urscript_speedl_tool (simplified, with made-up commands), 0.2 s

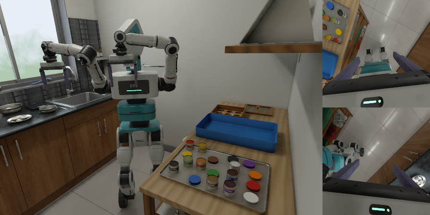R -699 255 1236, 0 100 0, -100 0 -4, 128. L -223 220 1091, 0 100 0, -100 0 -4, 128. Base. Camera 614, -1 32 95, 100 3 0

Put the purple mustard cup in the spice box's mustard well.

right: speedl(in_tool([0.000, 0.000, 0.000, 0.00, 0.00, 0.00]), a=5)
right: rq_move(0)
left: speedl(in_tool([0.000, 0.000, 0.000, 0.00, 0.00, 0.00]), a=5)
left: rq_move(0)
set_base([0.289, 0.004, 0.17])
